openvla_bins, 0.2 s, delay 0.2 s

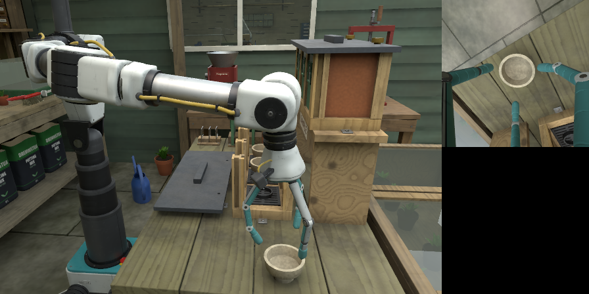R 131 185 639, 12 93 35, -39 -28 88, 92, tips 0 -53 200, 45 26 200, -45 27 199. Base. Camera 500, -2 -93 -36

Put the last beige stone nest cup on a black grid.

128 128 128 128 128 128 135 128 128 128 128 128 128 128 128 128 128 128 128
